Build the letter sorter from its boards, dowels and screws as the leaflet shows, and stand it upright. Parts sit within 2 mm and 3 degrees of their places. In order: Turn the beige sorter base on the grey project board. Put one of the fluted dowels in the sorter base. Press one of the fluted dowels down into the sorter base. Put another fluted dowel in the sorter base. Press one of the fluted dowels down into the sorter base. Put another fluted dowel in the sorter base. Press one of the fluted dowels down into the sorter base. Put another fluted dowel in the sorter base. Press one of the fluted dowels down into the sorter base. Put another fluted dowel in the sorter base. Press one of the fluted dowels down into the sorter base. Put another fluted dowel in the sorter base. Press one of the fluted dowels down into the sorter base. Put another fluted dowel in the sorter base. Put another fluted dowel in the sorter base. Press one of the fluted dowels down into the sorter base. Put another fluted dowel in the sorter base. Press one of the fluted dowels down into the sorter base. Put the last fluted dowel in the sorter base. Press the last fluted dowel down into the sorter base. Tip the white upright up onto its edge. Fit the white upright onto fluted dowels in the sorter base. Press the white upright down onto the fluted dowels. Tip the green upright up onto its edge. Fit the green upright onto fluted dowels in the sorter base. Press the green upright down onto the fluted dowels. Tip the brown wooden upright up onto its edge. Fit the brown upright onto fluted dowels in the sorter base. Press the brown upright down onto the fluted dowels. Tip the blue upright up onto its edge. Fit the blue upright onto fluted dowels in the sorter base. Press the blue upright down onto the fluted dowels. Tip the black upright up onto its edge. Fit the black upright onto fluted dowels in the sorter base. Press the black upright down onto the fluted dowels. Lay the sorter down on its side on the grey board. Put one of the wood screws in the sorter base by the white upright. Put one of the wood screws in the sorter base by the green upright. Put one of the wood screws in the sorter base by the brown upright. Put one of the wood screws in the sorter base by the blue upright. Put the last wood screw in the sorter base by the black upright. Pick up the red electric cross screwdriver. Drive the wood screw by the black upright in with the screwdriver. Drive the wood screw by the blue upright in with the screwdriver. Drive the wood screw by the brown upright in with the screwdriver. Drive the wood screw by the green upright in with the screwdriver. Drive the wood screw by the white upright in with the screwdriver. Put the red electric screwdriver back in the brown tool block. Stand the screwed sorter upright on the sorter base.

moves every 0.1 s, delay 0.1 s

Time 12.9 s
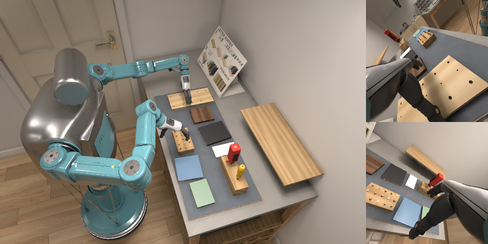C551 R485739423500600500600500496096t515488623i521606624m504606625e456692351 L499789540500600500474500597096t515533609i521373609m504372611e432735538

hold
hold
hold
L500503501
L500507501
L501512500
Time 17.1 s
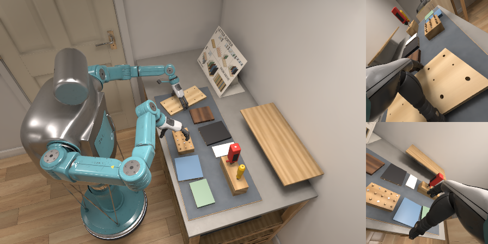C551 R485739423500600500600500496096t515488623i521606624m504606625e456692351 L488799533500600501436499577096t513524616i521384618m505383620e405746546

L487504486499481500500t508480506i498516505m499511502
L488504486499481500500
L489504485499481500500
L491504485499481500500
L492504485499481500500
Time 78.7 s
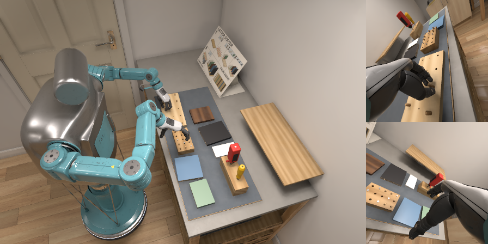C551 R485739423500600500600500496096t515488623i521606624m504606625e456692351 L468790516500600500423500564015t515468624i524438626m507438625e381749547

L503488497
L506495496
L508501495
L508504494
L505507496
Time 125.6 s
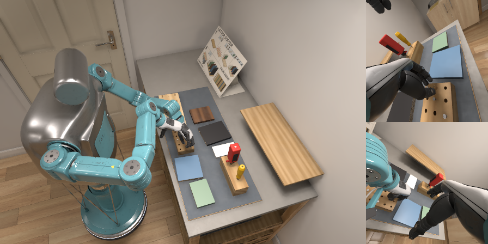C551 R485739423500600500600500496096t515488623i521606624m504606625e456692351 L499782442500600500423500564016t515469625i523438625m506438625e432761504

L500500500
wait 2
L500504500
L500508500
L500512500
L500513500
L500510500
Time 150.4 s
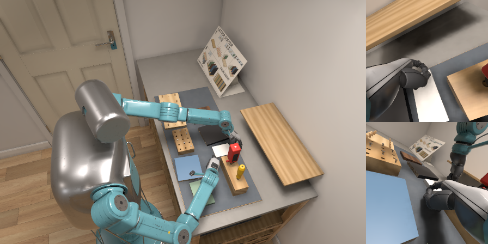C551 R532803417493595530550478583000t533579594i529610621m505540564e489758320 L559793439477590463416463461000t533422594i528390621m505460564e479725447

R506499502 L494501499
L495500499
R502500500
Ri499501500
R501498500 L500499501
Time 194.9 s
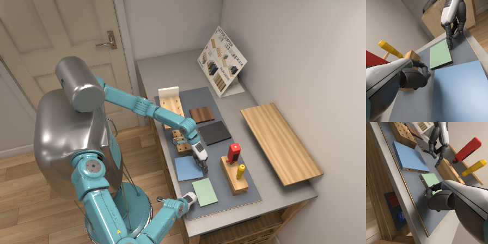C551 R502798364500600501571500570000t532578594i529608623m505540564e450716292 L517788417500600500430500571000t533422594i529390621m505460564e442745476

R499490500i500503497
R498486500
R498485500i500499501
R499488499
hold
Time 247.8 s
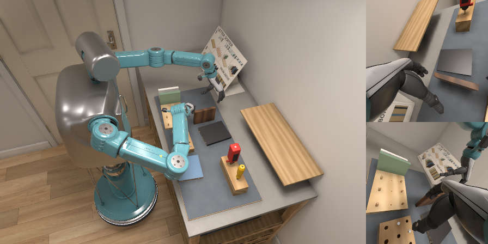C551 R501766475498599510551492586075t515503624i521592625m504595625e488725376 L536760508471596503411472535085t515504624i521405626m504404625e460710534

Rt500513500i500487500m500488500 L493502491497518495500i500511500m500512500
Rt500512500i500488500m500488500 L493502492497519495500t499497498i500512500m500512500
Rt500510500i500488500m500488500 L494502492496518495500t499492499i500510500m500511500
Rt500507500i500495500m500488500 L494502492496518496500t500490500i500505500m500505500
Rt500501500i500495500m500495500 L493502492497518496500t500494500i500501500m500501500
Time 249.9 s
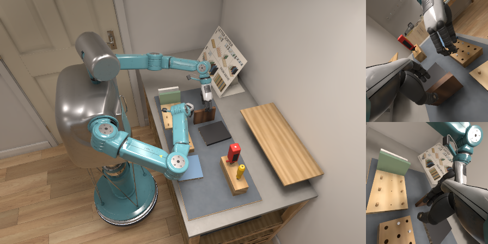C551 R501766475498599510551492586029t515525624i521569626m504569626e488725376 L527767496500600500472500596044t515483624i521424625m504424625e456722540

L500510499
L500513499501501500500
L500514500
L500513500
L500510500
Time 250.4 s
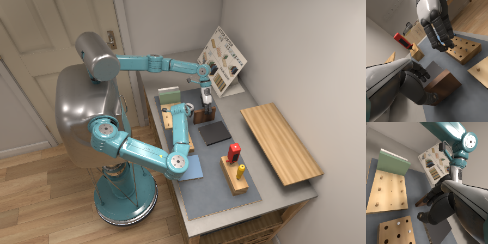C551 R501766475498599510551492586029t515525624i521569626m504569626e488725376 L527773496500600500473499596044t515483624i521424625m504424625e456724538

L500507500
L500504500
hold
hold
Lt500495500i500505500m500505500
hold
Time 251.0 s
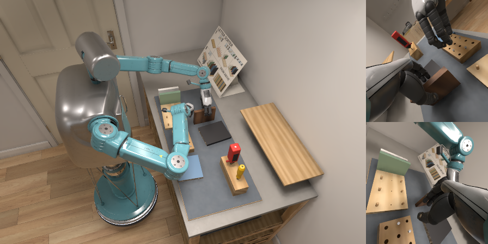C551 R501766475498599510551492586029t515525624i521569626m504569626e488725376 L527776496500600501473499596044t515483624i521424625m504424625e456725537

Li500504500m500505500
Lt500496500i500504500m500504500
Li500504500m500504500
Lt500496500i500504500m500504500
Lt500496500i500504500m500504500
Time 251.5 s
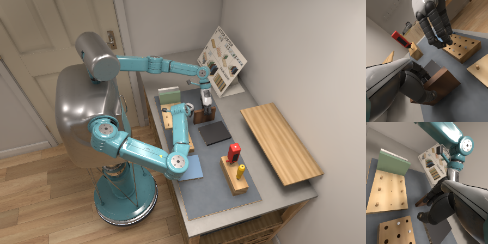C551 R501766475498599510551492586029t515525624i521569626m504569626e488725376 L527776496500600501473499596031t516477624i521431625m504431625e456725537

Lt500496500i500504500m500504500
Lt500496500i500504500m500504500
Lt499496500i500504500m500504500
Lt499496500i500504500m500505500
Lt500496500i500504500m500505500
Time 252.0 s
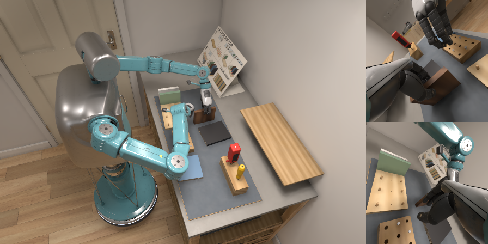C551 R501766475498599510551492586029t515525624i521569626m504569626e488725376 L527776496500600501473499596019t515471624i521437625m504437625e456725537

Lt500496500i500505500m500505500
Lt500499500i499500500m500500499
Lt501491497i499504498m500502498
Lt502483494i499508496m500504497
Lt502480492i500512495m500507497
hold
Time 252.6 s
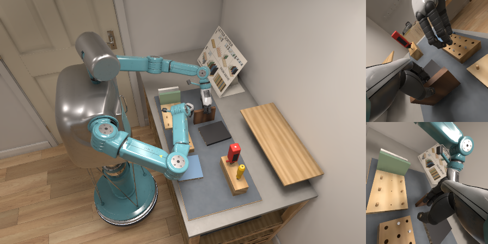C551 R501766475498599510551492586029t515525624i521569626m504569626e488725376 L527776496500600501473499596012t515467624i521440625m504440625e456725537

Lt501482494i500512496
hold
hold
hold
hold
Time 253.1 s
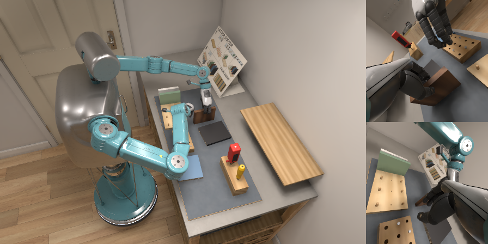C551 R501766475498599510551492586029t515525624i521569626m504569626e488725376 L527776496500600501473499596011t515466624i522441625m504440625e456725537

hold
L500496500
L500492501
L496485502
L489479505e493494521
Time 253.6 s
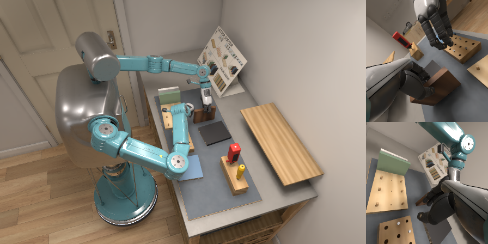C551 R501766475498599510551492586029t515525624i521569626m504569626e488725376 L527773496500600501473499596011t515466624i522441625m504440625e456724537

L478475509499501500500e487495533
L469475513
L461478517500502500500
L455483519500502500500
L452491520499502501500
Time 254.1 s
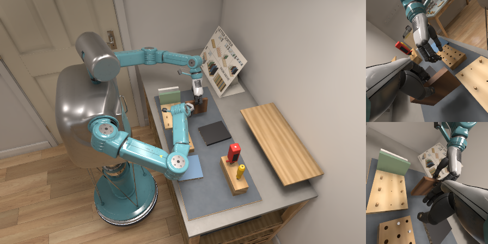C551 R501766475498599510551492586029t515525624i521569626m504569626e488725376 L513761502501600501475500597011t515466624i522441625m504440625e448723554

L450496521499503501500
L450499522
L451500521500502501500e459498531
L457502518500502501500e463496525
L466505514499502501500
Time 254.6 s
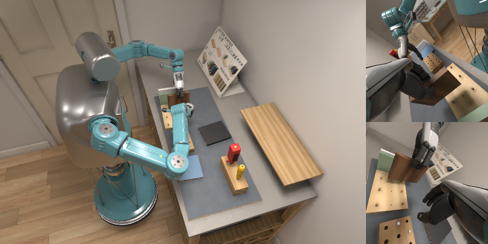C551 R501766475498599510551492586029t515525624i521569626m504569626e488725376 L487760513501600500479500598011t515466624i522441625m504440625e427724573

L479509509
L490511505500501501500
L497509502
L499506500
L500503500
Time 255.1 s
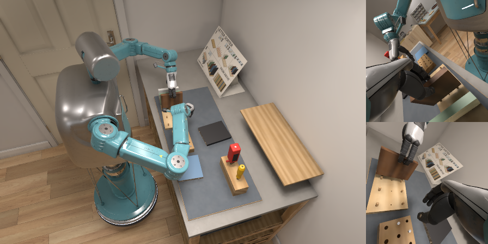C551 R501766475498599510551492586029t515525624i521569626m504569626e488725376 L479764517500600500480500598011t515466624i522441625m504440625e418725579

hold
hold
hold
L499500500
L499500499
L499501499
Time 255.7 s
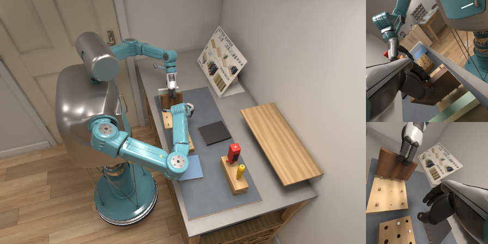C551 R501766475498599510551492586029t515525624i521569626m504569626e488725376 L479765517500600500481500598011t515466624i522441625m504440625e417725579

L499501499
L499500499
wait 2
L500500500
L500501500500499500500
L500503500
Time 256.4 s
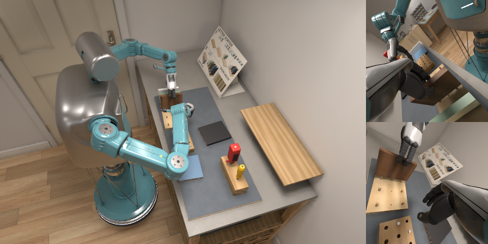C551 R501766475498599510551492586029t515525624i521569626m504569626e488725376 L478765516500600500480500598011t515466624i522441625m504440625e417725579

L500505500
L500507500
L500507500
L500506500
L500506500
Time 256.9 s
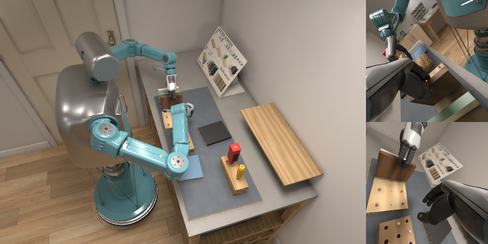C551 R501766475498599510551492586029t515525624i521569626m504569626e488725376 L478768516500600500480500598011t515466624i522441625m504440625e417726578

L500506500
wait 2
L500503500t501486496i499509497m501505499
R500500501 L500500500t500495499i500503499m500502500
R498498507499498500500 L500500500500499500500t500501500i500499500m500499500
R496496514499495500500 L500500500i500498500
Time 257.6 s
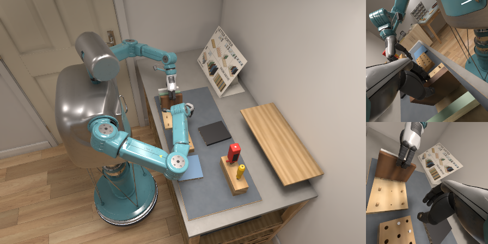C551 R501766475498599510551492586029t515525624i521569626m504569626e488725376 L478768516500600500480500598012t515467624i522441625m504441625e417727578

R492494525498492499500 L500494500t500501500i500498500m500498500
R489492535498489499500 L500487500t500501500i500498500m500497500
R486490542497486499500e508489544 L500483500t500505500i500494500m500494500
R485489545497485498500e506486548 L499484500t500507499i500493500m500493500
R484489547497485498500 L496490501t500505500
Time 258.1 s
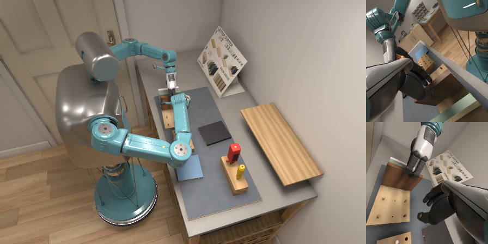C551 R496763490497600506536495593029t515525624i521569626m504569626e491722391 L478764516501600500479500598019t515471624i522437625m504436625e417725579

R484490545497485498500 L491497503
R487493539498487499500 L485500505500501500500i499498500
R490497531498490499500 L480500506t501500500
R494503519499494499500 L479500506500501501500
R496507510500497499500 L481501506
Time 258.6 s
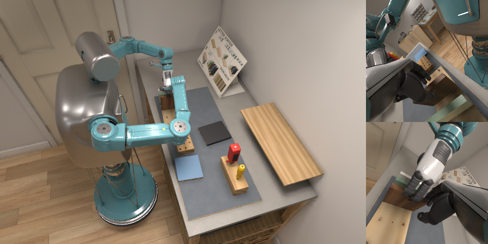C551 R489759511499600500512500599029t515525624i521569626m504569626e490717415 L473761518501600500480500598030t515476624i521431625m504431625e412723581

R499507503 L488502504
R500506501 L494503502
R501507500 L497506501
R500509500 L499509501
R500511499i500501500 L500510501
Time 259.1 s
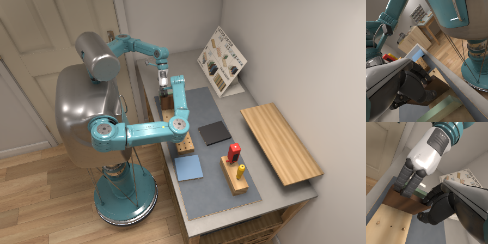C551 R488762514500600500509500600029t515525624i521568626m504569625e489719418 L467762520500600500480500598030t515476624i521431625m504431625e406722583

R501514498 L501513501i500500501
R501516498i500502500m500501500 L500515502m500499501
R500518498 L500517502
R501520498 L500520503i500497502m500498501
R501522498i500503501 L500521504
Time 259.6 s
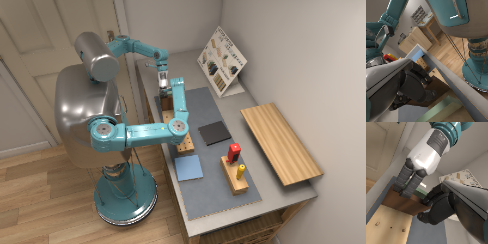C551 R488764514500600503509497600028t515525624i521568625m504568624e489721417 L467765519501600498480502598028t515476624i521433624m504432625e406723583

L500520504m501496501
R501519497i501504502m500503502 L500519505i501494502
Ri501505502 Li501493503m500496502
Li501492503m500496502
Ri501506502m500504502
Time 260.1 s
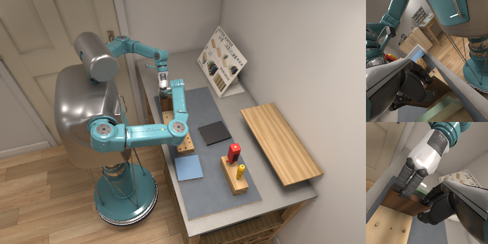C551 R488766514501600504509496600028t515525624i521567624m504568624e489722416 L467766519501600497480503598028t515476624i521434624m505432625e405724583

R501519497 Li500491502
R501521497i501507503m500504503 L499521504
R501522497m500505503 L499523504i500490502m499496501
R501524497i501508503 L500524505i500489503m499496502
Lm499495502
Ri501509502m500505502 L500523505i501488503
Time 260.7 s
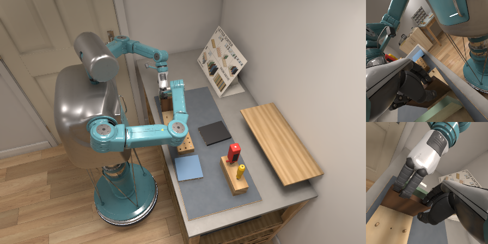C551 R488766514501600505509495599028t515525624i521567625m504568625e489722416 L467766519502600497480504598028t515476624i521434624m504431625e405724583

R503502503500500500500 L503502502500500500500i501487503
Rm500506502 Li501486503m499495502
R502503503499500500500i500508501 Lm500497501
Ri499497499m499504501 Li500504499m500500501
Ri499494498 L500503501501500501500i499509498
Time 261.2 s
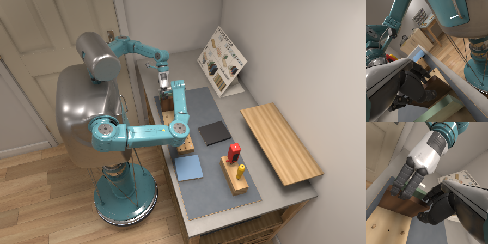C551 R489766515500600506509494599033t515525624i522576627m504570626e489723416 L467766520502600495480505598036t515476624i522421627m504429626e405724583

Li499508498
Ri500497499m500502501 Lm501500500
hold
Rm500501501 Li500501500m500501500
hold
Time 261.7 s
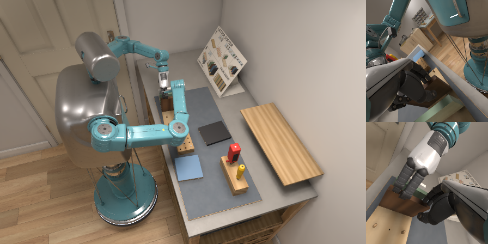C551 R488766515501600505509495599031t515525624i521569625m504571626e489723416 L468766520501600496480505598031t515476624i521430625m504429626e405724583

R501499499 L500499501
R500494499 L500494501m500502500
R500490500m500499500 L500490501
R500489500m500498499 L500489500
R500492500 L500492500
hold
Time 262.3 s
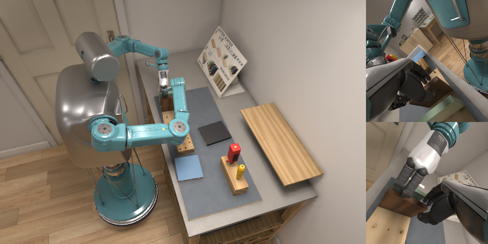C551 R488762514501600505509495599031t515525624i521569625m504571626e489721416 L467763520501600496480504598030t515476624i521431625m504431626e406723583

hold
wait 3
R501501500 L501501499
hold
R500501499
hold
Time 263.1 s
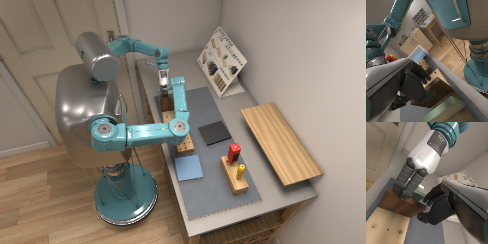C551 R489762514500600505509495599030t515525624i521569625m504570626e489720416 L468762520501600496480504598030t515476624i521431625m504431626e406723583

R500501500
hold
Lt502499500i500498500m500499500
Lt523488499i501485501m500490502
Lt545469488i503454493m500467503
Lt547451472i505442482m500438492
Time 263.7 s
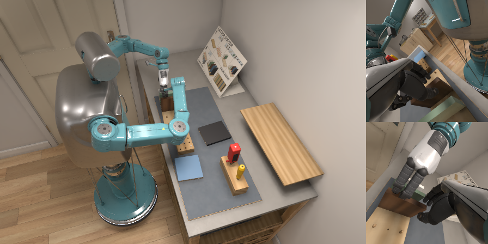C551 R489762514500600505509495599030t515525624i521569625m504570626e489720416 L468762520501600496480504598033t530470624i521420626m504424627e406723583

Lt525442458i504451476m500437481
Lt494448461i503472480m500459479
Lt488470476i501487487m500482487
Lt492488491i501495495
Lt498502503i501504504m501514510
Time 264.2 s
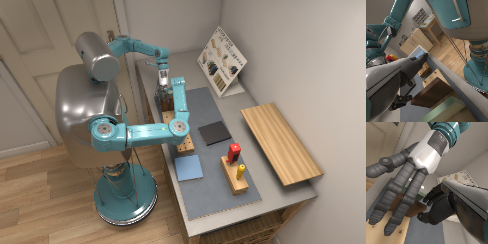C551 R489762514500600505509495599030t515525624i521569625m504570626e489720416 L468762520501600496480504598028t560399575i526359599m504352608e406723583

Lt494510512i502517515m501570517
Lt486516517i502522517m501602482
Lt476518513i501524515m501582447
Lm501534442
Lt489505500
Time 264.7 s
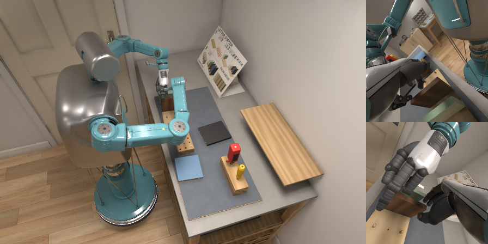C551 R489762514500600505509495599030t515525624i521569625m504570626e489720416 L468762520501600496480504598000t539416593i529384619m505459583e406723583

Lt497503500i500504502
Lt500503502i500502501
Rt502501500i500502501 Lt500503502
Rt522508500i501516501m500509502 Lt500502501
Rt544530489i503544494m500532503 Lt499501500
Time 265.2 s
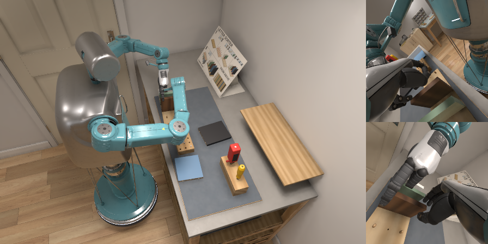C551 R489762514500600505509495599031t517525624i521571626m504570626e489720416 L468762520501600496480504598000t533421594i529390621m506460564e406723583

Rt548549472i505562478m500562492
Rt527559458i505554471m501563481
Rt496553460i503528479m501541479
Rt487532475m500518487
Rt493511491m500506495
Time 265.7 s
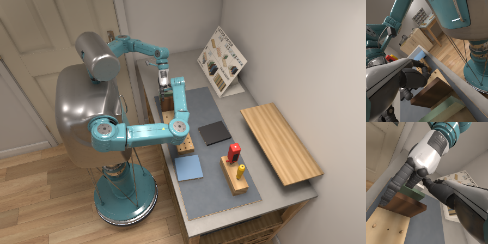C551 R489762514500600505509495599031t566596578i527641600m504645610e489720416 L468762520501600496480504598000t533422594i529390621m506460564e406723583

Rt495499504i501495506m500485510
Rt493490513i501484515m500430517
Rt485484517i502478517m501398483
Rt479483513i502478514m501418447
Rt481487506i501489506m501465443
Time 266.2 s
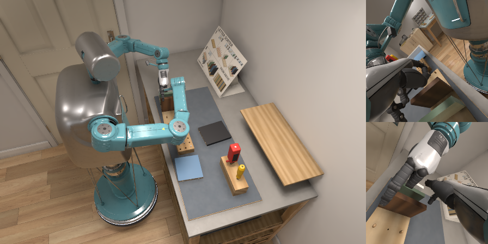C551 R489762514500600505509495599000t548589591i529623615m505555610e489720416 L468762520501600496480504598000t533422594i529390621m506460564e406723583

Rt489492503i500490504
Rt496496500
Rt500497502m500501497
R501501497t500498500i500499501 L500501498
R503503491m500500499 L502504491499500499500
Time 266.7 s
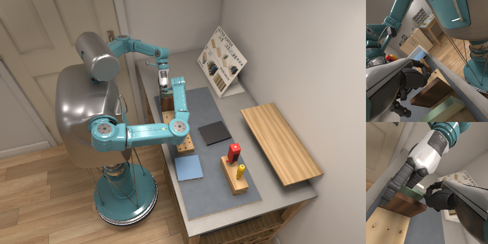C551 R489762514500600505509495599000t533579595i529610621m505540565e489720416 L468762520501600496480504598000t533422594i529390621m506460564e406723583

R507505481499499501500 L503508481498499498500
R511508469499499502500 L505513469497499498500
R515511459499499502500 L507516459496499498500
R517513454499499502500e503504456 L508518453496499497500
R518513452499499502500 L508520451496498496500
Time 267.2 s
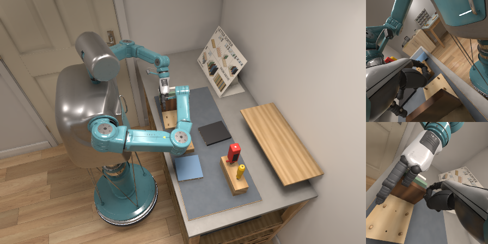C551 R494766499499600504508496600000t533578594i529610621m505540564e491723404 L470768505504600491479509597000t533422594i529390621m506460564e411729580

R517514451499498503500 L508520451495498496500
R517514450499498503500 L507520451495499497500e520522477
R518513451499499502500 L508520451495499497500e519522475
R518514451498499502500 L508520451495498496500
R517514451498498502500 L508521451495498496500
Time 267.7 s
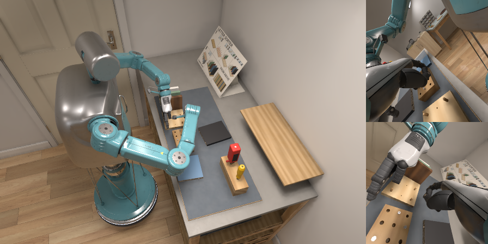C551 R503773473495600502506498600000t533578594i529610621m505540564e489725381 L475779478510598483477518596000t533422594i529390621m506460564e423741568

R518514451499498502500 L508521451495498496500
R518513451499499503500 L508520451495498496500
R518514451498499503500 L508520452495499496500
R518514451e489498476 L508521455496499497500
R518514451499499502500e489497478 L506520461496498497500
